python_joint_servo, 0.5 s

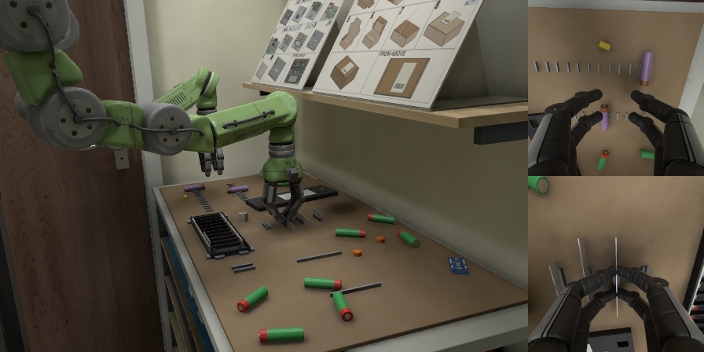R joints -22 15 49 32 141 118 -17, 562 -2 890, 0 0 -100, -100 1 0, 0, tips 18 -5 146, 18 7 147, -18 7 146, -18 -6 146. L joints 21 -12 60 66 117 152 6, 464 345 945, 0 0 -100, 0 100 0, 40, tips 18 28 147, 18 -27 147, -18 -27 147, -18 28 147. Torso joints 767. Base. Camera 184 -1042 1279, 29 92 -25, 95 -32 -5
right.servo_j([-0.383, 0.258, 0.855, 0.558, 2.456, 2.053, -0.301])
right.gripper.move(0.000)
right.move_thumb(0.018, -0.005, 0.146)
right.move_index(0.018, 0.007, 0.147)
right.move_middle(-0.018, 0.007, 0.146)
right.move_ring(-0.018, -0.006, 0.146)
left.servo_j([0.365, -0.208, 1.055, 1.151, 2.035, 2.648, 0.100])
left.gripper.move(0.040)
left.move_thumb(0.018, 0.028, 0.147)
left.move_index(0.018, -0.027, 0.147)
left.move_middle(-0.018, -0.027, 0.147)
left.move_ring(-0.018, 0.028, 0.147)
torso.move(0.767)
base.move(0.000, 0.000, 0.000)

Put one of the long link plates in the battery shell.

right.servo_j([-0.384, 0.255, 0.871, 0.557, 2.446, 2.070, -0.310])
right.move_thumb(0.018, 0.008, 0.139)
right.move_index(0.018, -0.014, 0.136)
right.move_middle(-0.018, -0.012, 0.136)
right.move_ring(-0.018, 0.011, 0.137)
left.move_index(0.018, -0.028, 0.147)
left.move_middle(-0.018, -0.028, 0.147)
